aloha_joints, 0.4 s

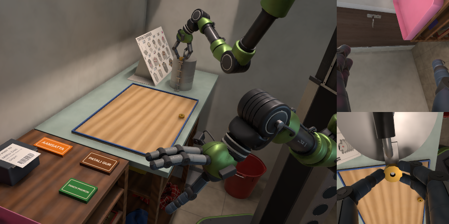R joints 74 18 98 26 -86 142, 268 -716 209, -1 1 -100, -85 52 1, 19, tips 0 -20 143, 12 15 145, -12 16 145. L joints 11 -6 129 0 -92 0, 565 317 294, 92 19 -34, -33 -6 -94, 126, tips 0 75 145, 12 -74 147, -12 -74 147. Torso joints 718. Base. Camera 672 670 663, -22 -84 -49, -97 19 12
[0.197, -0.107, 2.246, -0.001, -1.609, -0.001, 1.00, 0.000, 0.075, 0.145, 0.012, -0.074, 0.147, -0.012, -0.074, 0.147, 1.299, 0.318, 1.714, 0.447, -1.497, 2.486, 0.15, 0.000, -0.020, 0.143, 0.012, 0.015, 0.145, -0.012, 0.016, 0.145, 0.718, 0.000, 0.000, 0.000]

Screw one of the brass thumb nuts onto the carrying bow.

[0.196, -0.108, 2.247, -0.002, -1.609, 0.000, 1.00, 0.000, 0.075, 0.145, 0.012, -0.074, 0.147, -0.012, -0.074, 0.147, 1.262, 0.286, 1.761, 0.253, -1.395, 2.781, 0.16, 0.000, -0.022, 0.143, 0.012, 0.017, 0.145, -0.012, 0.017, 0.146, 0.718, 0.000, 0.000, 0.000]
